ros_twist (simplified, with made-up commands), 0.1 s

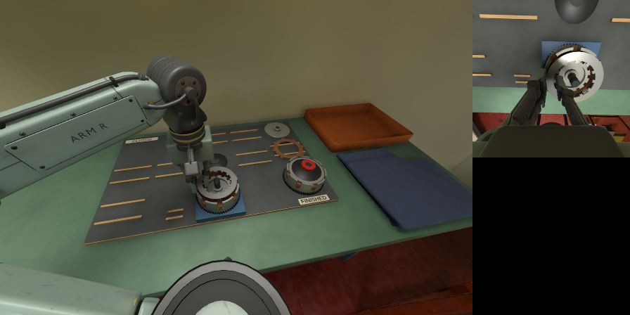R 520 25 953, 0 0 -100, 2 -100 0, 16. Base. Camera 235 -15 1314, 69 -13 -71, -18 -98 0

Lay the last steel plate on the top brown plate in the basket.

twist: {linear: {x: -0.001, y: -0.004, z: -0.020}, angular: {x: 0.00, y: 0.00, z: 0.00}}
gripper: {position: 0.011}
cmd_vel: {linear: {x: 0.000, y: 0.000}, angular: {z: 0.00}}
